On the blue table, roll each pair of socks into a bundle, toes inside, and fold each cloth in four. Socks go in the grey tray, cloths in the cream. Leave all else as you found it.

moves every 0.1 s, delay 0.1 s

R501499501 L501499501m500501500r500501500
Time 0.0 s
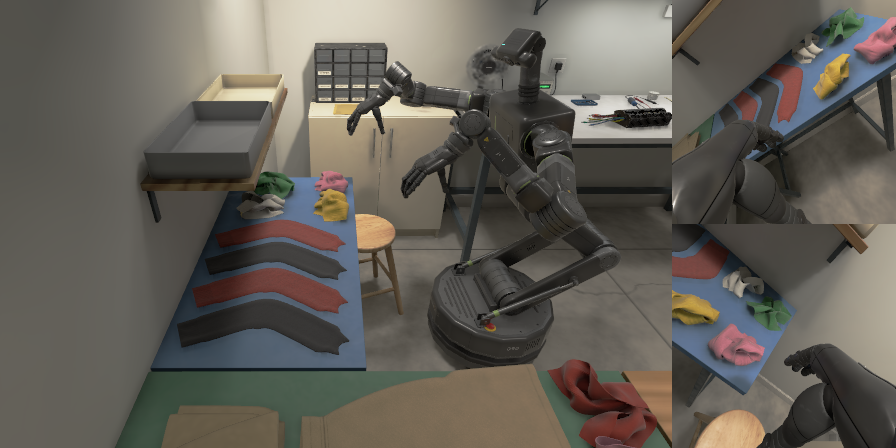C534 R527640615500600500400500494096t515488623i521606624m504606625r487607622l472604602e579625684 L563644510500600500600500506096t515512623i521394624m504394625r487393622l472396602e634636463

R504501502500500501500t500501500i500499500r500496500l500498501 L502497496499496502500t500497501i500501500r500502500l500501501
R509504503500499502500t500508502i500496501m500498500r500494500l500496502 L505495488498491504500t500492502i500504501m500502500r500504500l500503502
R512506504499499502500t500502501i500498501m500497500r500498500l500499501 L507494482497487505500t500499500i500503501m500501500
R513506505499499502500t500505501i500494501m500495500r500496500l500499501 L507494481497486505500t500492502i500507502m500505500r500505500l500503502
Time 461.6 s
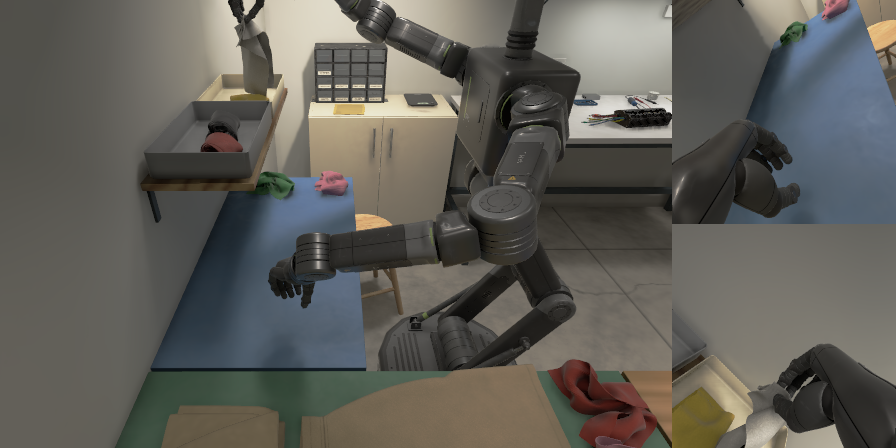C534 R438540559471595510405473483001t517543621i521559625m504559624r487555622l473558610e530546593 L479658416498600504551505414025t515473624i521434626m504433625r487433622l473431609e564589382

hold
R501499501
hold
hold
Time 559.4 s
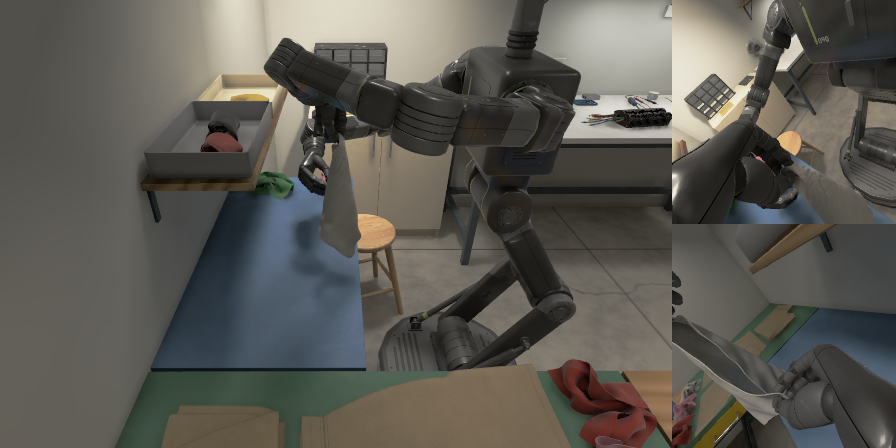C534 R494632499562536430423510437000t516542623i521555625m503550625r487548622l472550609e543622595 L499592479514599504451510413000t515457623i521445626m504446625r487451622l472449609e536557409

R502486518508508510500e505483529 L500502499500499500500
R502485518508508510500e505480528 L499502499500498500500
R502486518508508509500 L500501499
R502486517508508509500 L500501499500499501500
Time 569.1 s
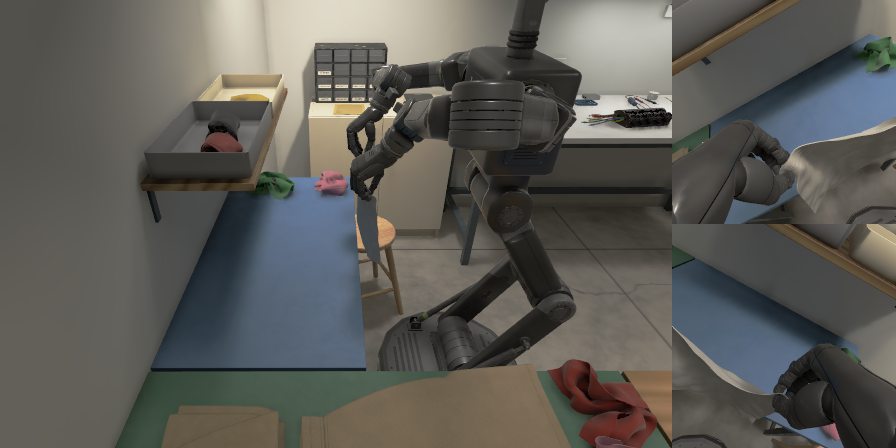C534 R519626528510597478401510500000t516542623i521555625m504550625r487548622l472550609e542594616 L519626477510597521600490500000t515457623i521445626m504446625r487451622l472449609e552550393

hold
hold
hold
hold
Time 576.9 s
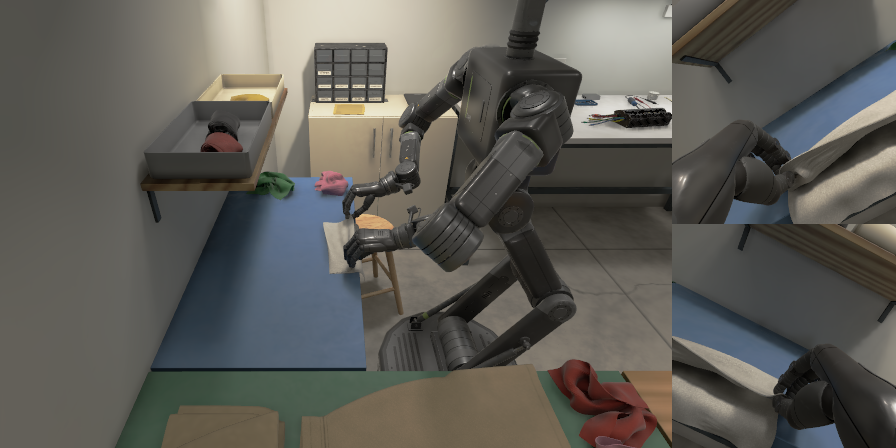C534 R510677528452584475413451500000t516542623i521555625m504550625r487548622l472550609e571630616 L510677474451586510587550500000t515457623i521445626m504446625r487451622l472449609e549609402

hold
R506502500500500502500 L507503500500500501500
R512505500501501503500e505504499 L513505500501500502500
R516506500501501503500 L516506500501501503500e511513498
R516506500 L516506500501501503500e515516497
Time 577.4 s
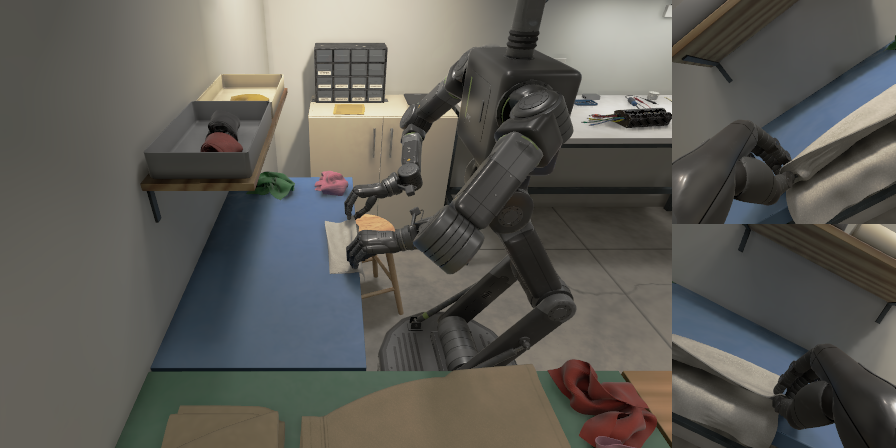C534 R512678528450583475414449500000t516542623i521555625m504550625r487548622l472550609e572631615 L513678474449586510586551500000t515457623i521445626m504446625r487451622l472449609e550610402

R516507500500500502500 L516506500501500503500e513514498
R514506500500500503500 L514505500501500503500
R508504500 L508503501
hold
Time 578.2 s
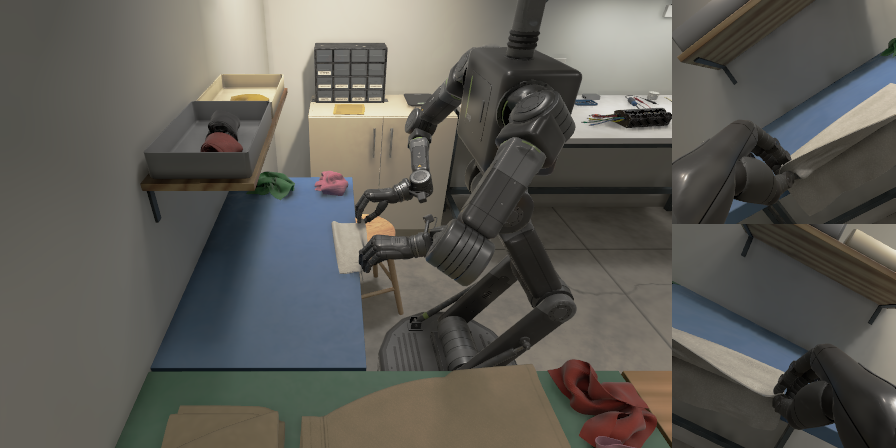C534 R520681528447581476416445500000t516542623i521555625m504550625r487548622l472550609e576633615 L520681474445583512583555500000t515457623i521445626m504446625r487451622l472449609e556617401

hold
hold
hold
hold
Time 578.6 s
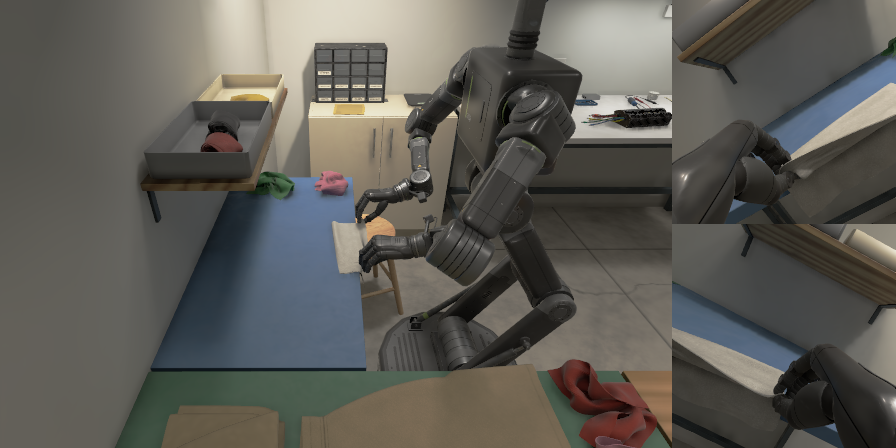C534 R520681528447581476416445500000t516542623i521555625m504550625r487548622l472550609e576633615 L520681474445583512584555500000t515457623i521445626m504446625r487451622l472449609e556617401

hold
hold
hold
hold
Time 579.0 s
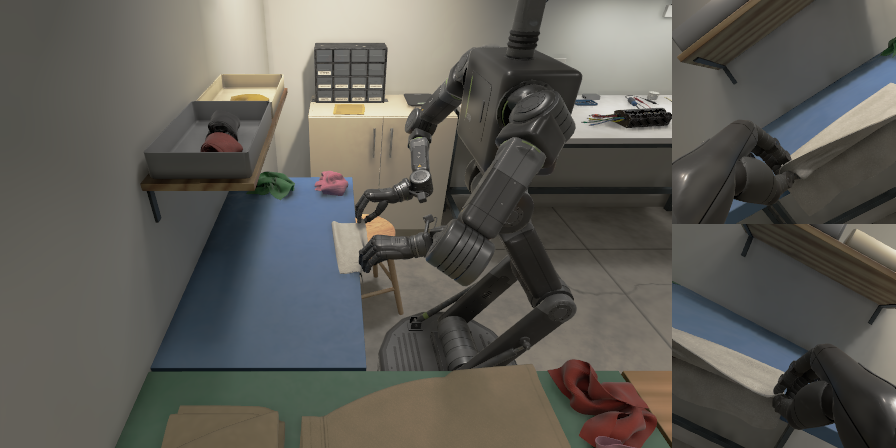C534 R520681528447581476416445500000t516542623i521555625m504550625r487548622l472550609e576633615 L520681474445583512584555500000t515457623i521445626m504446625r487451622l472449609e556617401

hold
hold
hold
hold
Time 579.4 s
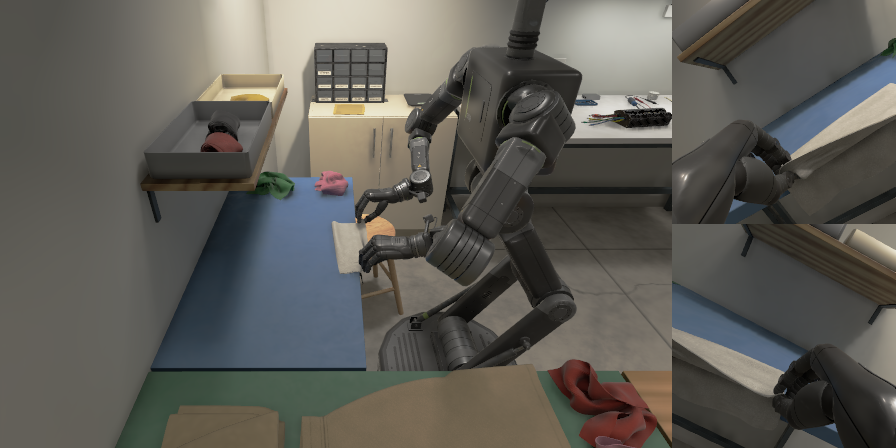C534 R520681528447581476416445500000t516542623i521555625m504550625r487548622l472550609e576633615 L520681474445583512584555500000t515457623i521445626m504446625r487451622l472449609e556617401

hold
hold
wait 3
R488488500499500496500 L488487500498499496500
R476475500498499493500 L476474499496498493500
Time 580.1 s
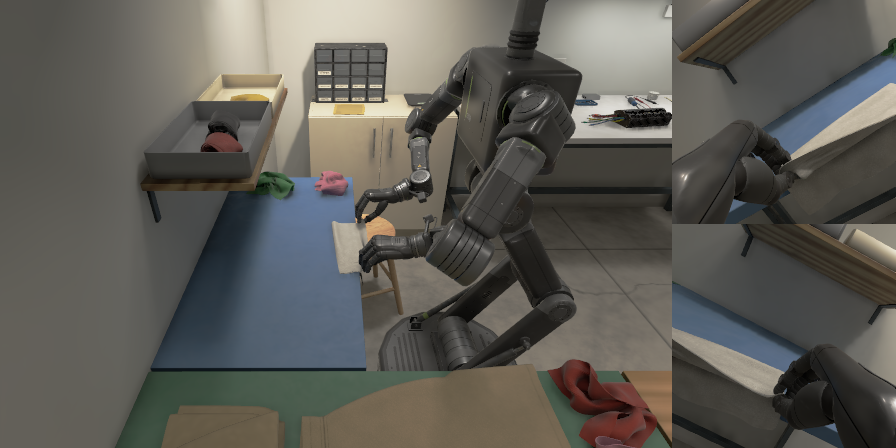C534 R520681528447581476416445500000t516542623i521555625m504550625r487548622l472550609e576633615 L520681474445583512584555500000t515457623i521445626m504446625r487451622l472449609e556617401

R471469500498498492500 L471469499496498492500e485472494
R472471499498499491500 L472471499496498491500
R473476499499499492500e477483502 L472476500498499492500
R473481500500499494500e478484500 L473481500499500494500
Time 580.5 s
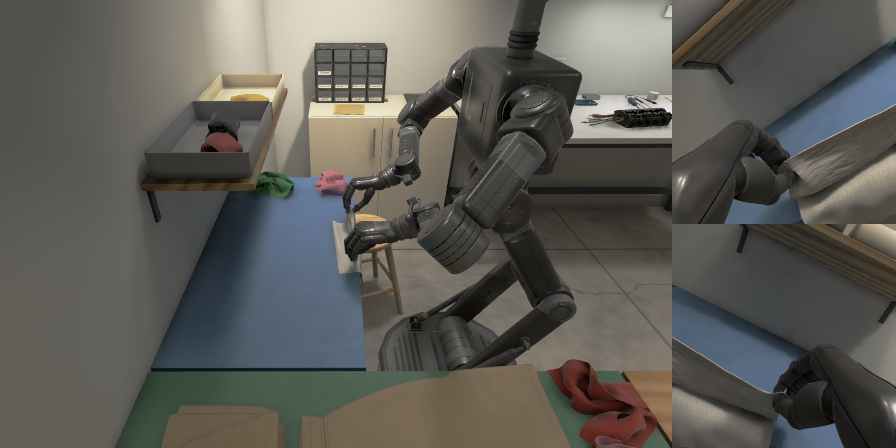C534 R509670528457586473411455500000t516542623i521555625m504550625r487548622l472550609e568627617 L510670474455589505589545500000t515457623i521445626m504446625r487451622l472449609e550606399

R474485500500500495500e480487498 L473485499500500495500
R474485499500500495500e481488496 L473485499500500495500
R472485499500500495500e481487496 L473485499500500495500
R473486499500500495500e482487495 L473486499500500495500
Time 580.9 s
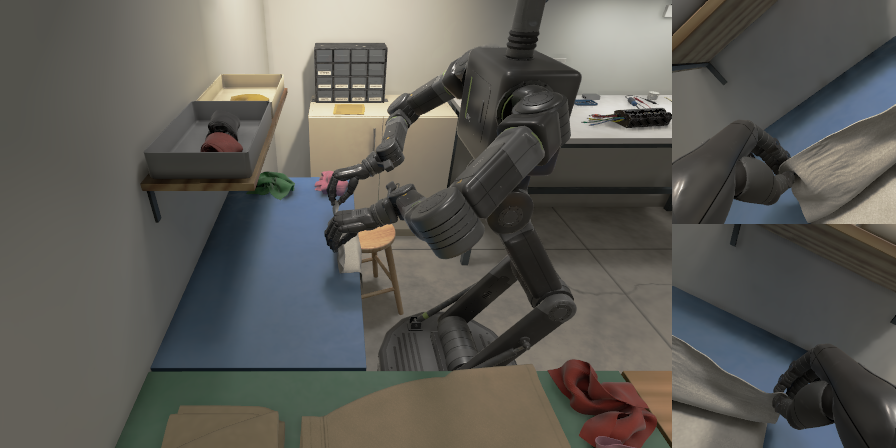C534 R498663527465589472407463500000t516542623i521555625m504550625r487548622l472550609e559621617 L498663474463593505593537499000t515457623i521445626m504446625r487451622l472449609e546598398

R473492500500500496500e484490494 L473492500500500496500
R473497500500500497500e486493493 L474498500500500497500
R474501500500500498500e488495492 L474501499500500498500
R474500499500500498500e488495491 L474500499500500498500
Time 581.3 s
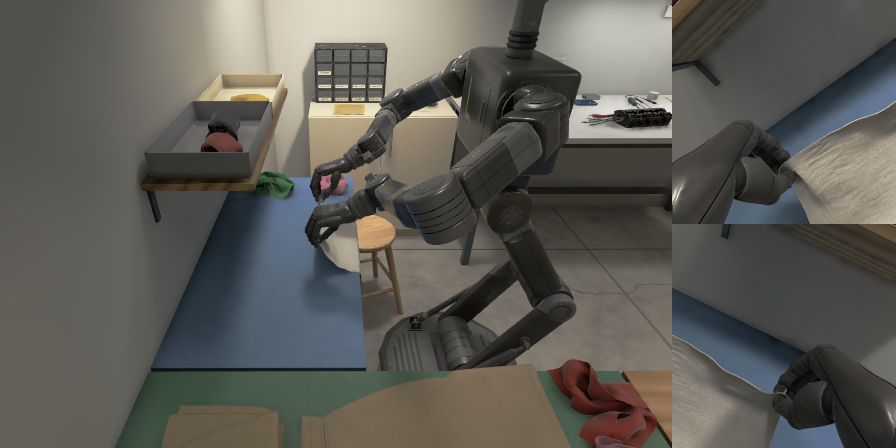C534 R486660527471592472405470499000t516542623i521555625m504550625r487548622l472550609e552616614 L486660473470595505595530500000t515457623i521445626m504446625r487451622l472449609e543592400

R475501499500501498500e488495491 L474500499500500498500
R475501500500501498500 L475501500500500498500
R478502500 L479502500
R482502500 L482502500
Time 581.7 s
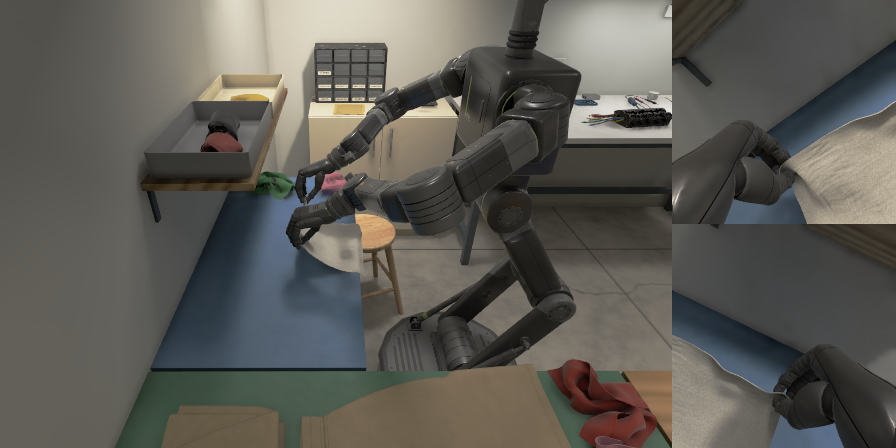C534 R474661527474592472404473500000t516542623i521555625m504550625r487548622l472550609e547614610 L475661473473596505596527499000t515457623i521445626m504446625r487451622l472449609e540590403

R484503500 L483503500
R484503500500500500500 L484503500
R484503500 L484503500e493499509
R484503500 L485503500
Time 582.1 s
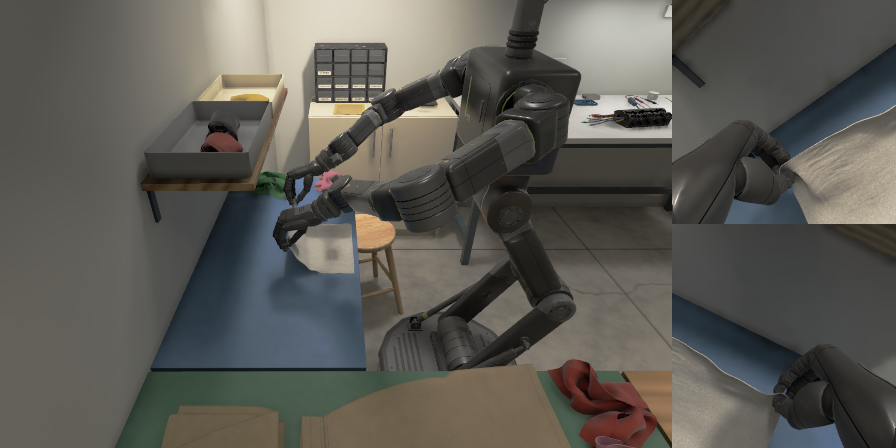C534 R466663526474593472404473500000t516542623i521555625m504550625r487548622l472550609e544614607 L466663473473596505596527500000t515457623i521445626m504446625r487451622l472449609e538591406

R491502500 L491501500
R498499500 L498500500
hold
hold
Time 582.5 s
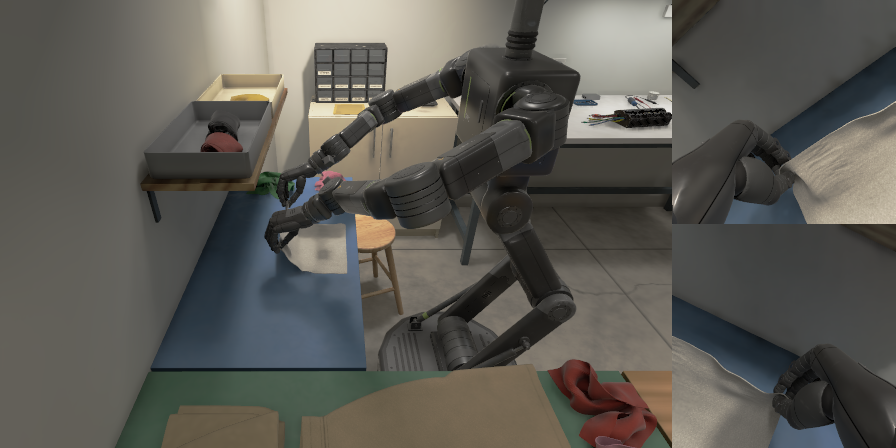C534 R461664526475593472404474500000t516542623i521555625m504550625r487548622l472550609e542614605 L462664473473596505596527499000t515457623i521445626m504446625r487451622l472449609e536591408

hold
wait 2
L502499501
hold
hold
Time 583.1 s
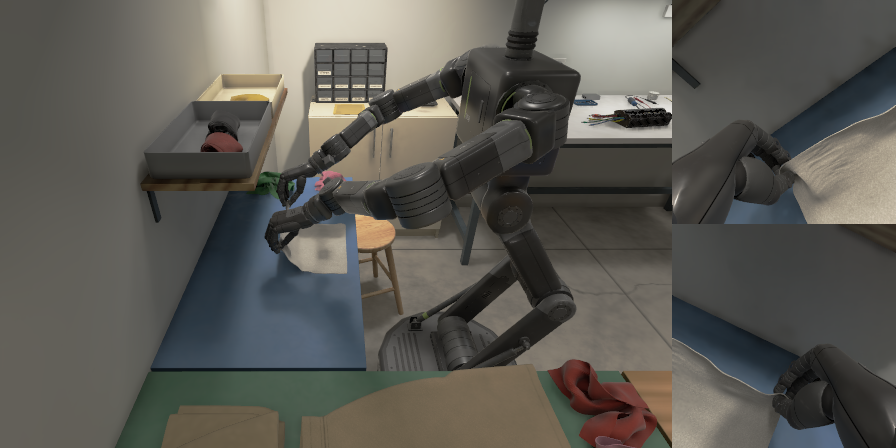C534 R462664526474593472404473500000t516542623i521555625m504550625r487548622l472550609e542614605 L462664473473596505596527500000t515457623i521445626m504446625r487451622l472449609e536591408

hold
R510496500500500501500 L511496500
R521494500500500502500e508500510 L521494500500500501500
R526494500500500502500 L525493500500500502500
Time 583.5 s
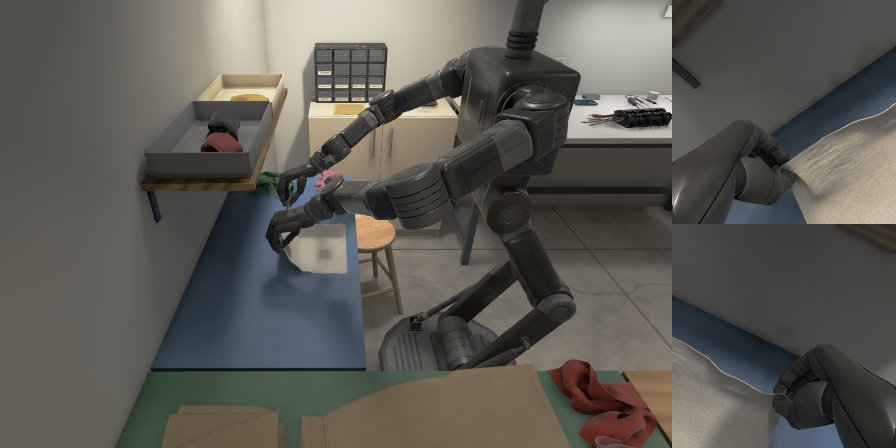C534 R463664526474593472404473500000t516542623i521555625m504550625r487548622l472550609e543614605 L464664473473596505596527499000t515457623i521445626m504446625r487451622l472449609e537591408

R526495500500500502500 L525494500500500503500
R527498500500500503500 L527498501500500503500
R528500501500500504500 L529501501500500503500e508506492
R530502501500500504500 L530501501500500504500e508506493
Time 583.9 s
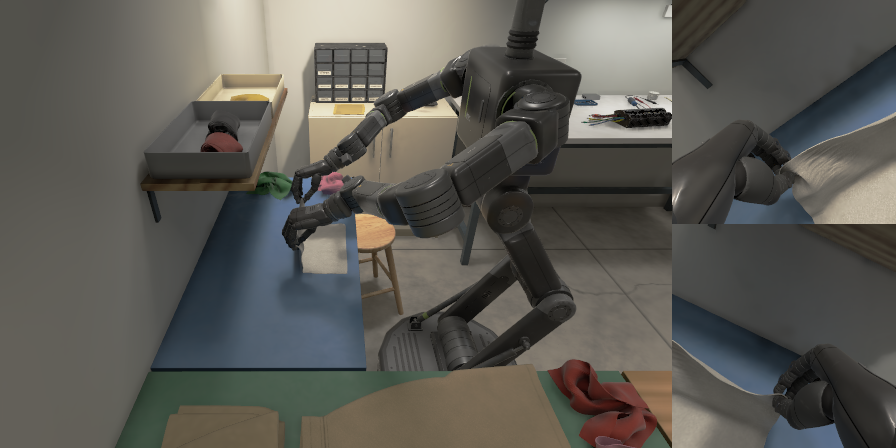C534 R472662526471592472405470500000t516542623i521555625m504550625r487548622l472550609e548616610 L473662473470595505595530500000t515457623i521445626m504446625r487451622l472449609e541592403

R529503500500500504500 L529502500500500504500e508508494
R527507500500499505500 L528508500500500505500e508513496
R525512500500499505500 L525513500500500506500
R524514500500500505500 L523514500500500506500
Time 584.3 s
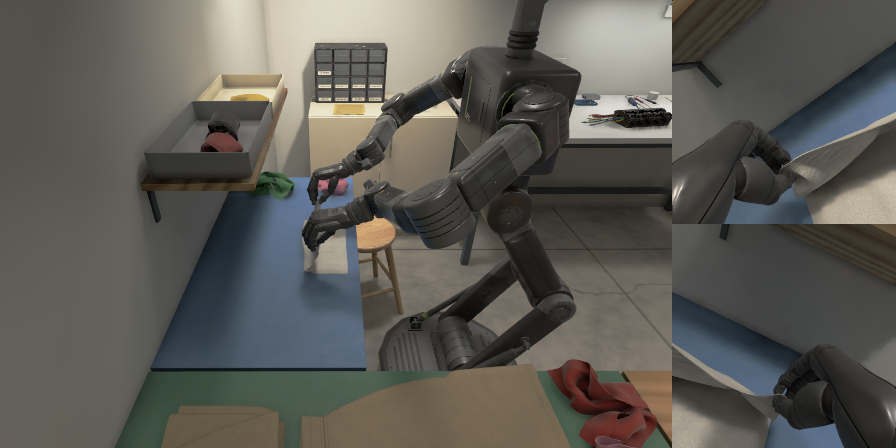C534 R484663527465590472407464500000t516542623i521555625m504550625r487548622l472550609e555621613 L485663473464593505593536500000t515457623i521445626m504446625r487451622l472449609e544596400

R523514500500500506500e516511502 L523514500500500505500
R520515500500500506500 L520515500501501505500
R516516499501501506500 L516516500502501506500
R514518499502501505500 L514517499503501506500
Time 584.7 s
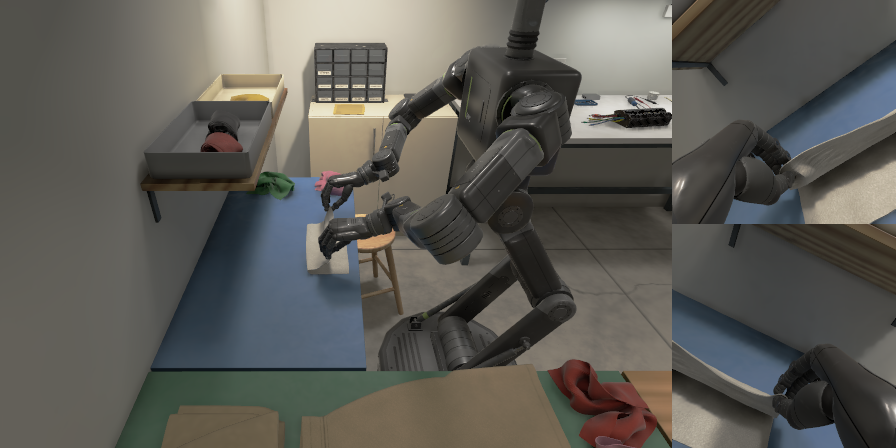C534 R495670527457586472411455500000t516542623i521555625m504550625r487548622l472550609e562626614 L496670473456589506590544499000t515457623i521444626m504446625r487451622l472449609e548604400

R513517499502501505500 L513516499503502505500e507512501
R510513500501501504500 L510513499502501504500
R507510500501501504500 L506510501502501504500
R504509500501500504500 L504509501502501503500
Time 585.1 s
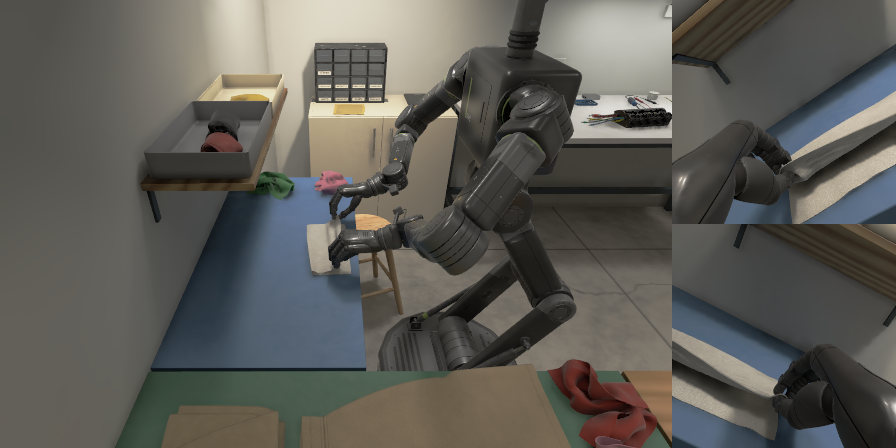C534 R500676526451584475414449500000t516542623i521555625m504550625r487548622l472550609e568631612 L500676473450586509586551499000t515457623i521444626m504446625r487451622l472449609e551609400

R504508500500500503500 L504508500501501503500
R503504500 L503505499
hold
hold
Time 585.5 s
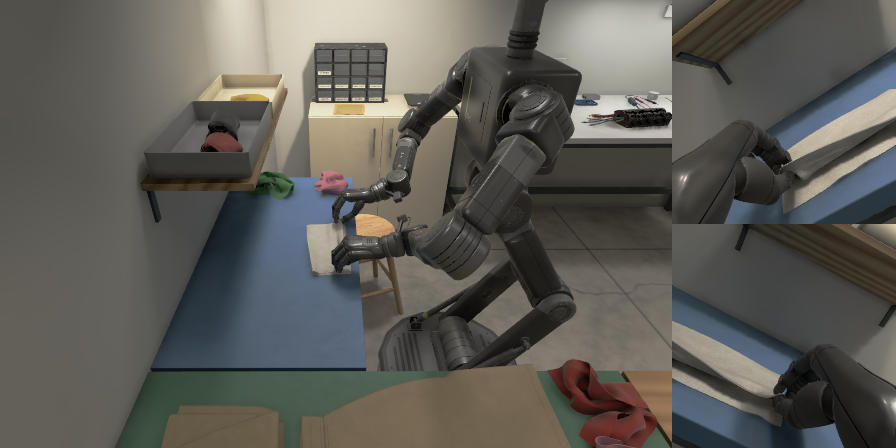C534 R501680526447581476416445500000t516542623i521555625m504550625r487548622l472550609e570633611 L502680473446583512584555499000t515457623i521444626m504446625r487451622l472449609e553613401

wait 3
R500498501t500507497i500496499m501499499r500502500l500502500 L500498501t501494498i499507498m500501500r500498500l500498500
R499498501t500499500i501500500m501505500r500507500l500505500 Lt501502500i499501499m500497500r500494500l500494500
R499498500t499495501i500502501m500507500r500510501l500507500 L499497500t500506501i500498499m500496500r500493500
R499498500t499491501i500506500m500510500r501508500l500509500 Lt501510501i500494499m500493500r500490500l500493500
Rt499494501i500503500m500506500r500505500l500506500 L499498500t501508502i500496500m500497501r500495500l500495500
